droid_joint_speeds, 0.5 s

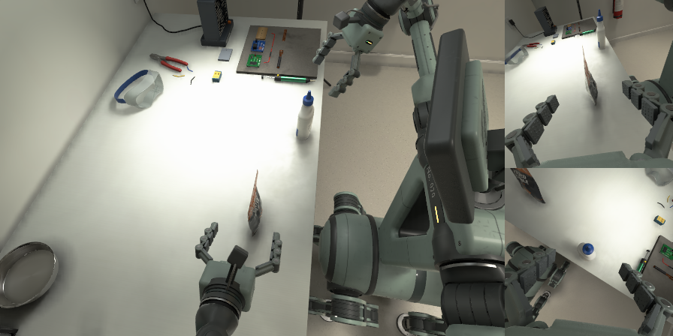R joints 149 83 -94 131 -62 100 -146, 362 -278 208, 46 17 -87, 36 -93 0, 116. L joints 131 65 -124 106 -19 60 -72, 493 131 146, -1 -87 -50, -100 1 0, 116. Torso joints 172. Camera 414 319 705, 14 -52 -84, -98 -18 -5

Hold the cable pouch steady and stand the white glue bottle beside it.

[-0.08, 0.04, -0.03, 0.07, -0.08, -0.09, 0.01, 0.34, -0.06, -0.05, 0.02, 0.03, 0.01, -0.08, -0.01, 0.34, 0.000]
